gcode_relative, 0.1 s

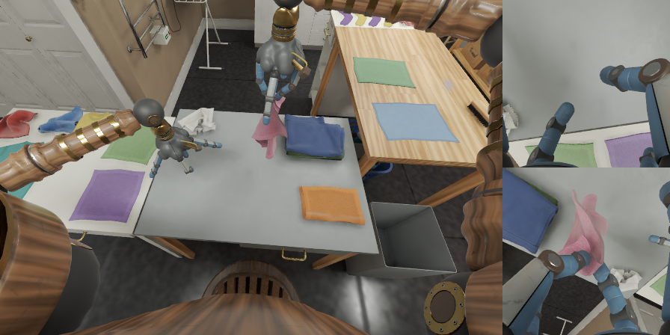R 664 -24 1224, 0 0 -100, 22 98 0, 1, tips 0 -5 178, 116 0 177, 5 15 178, -115 0 177. L 544 304 969, 6 -12 -99, -87 -49 0, 55, tips 0 37 179, 143 0 160, 0 -38 179, -144 0 159. Base. Head 5 58. Camera 106 8 1673, 52 4 -85, 9 -100 0

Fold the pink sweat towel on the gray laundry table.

T1 G91 G1 X-0.7 Y-0.7 Z-0.6 A0.0 B0.0 C-3.4 S0.0
T2 G91 G1 X0.2 Y-2.8 Z1.5 A-1.4 B-1.2 C-0.1 S55.0
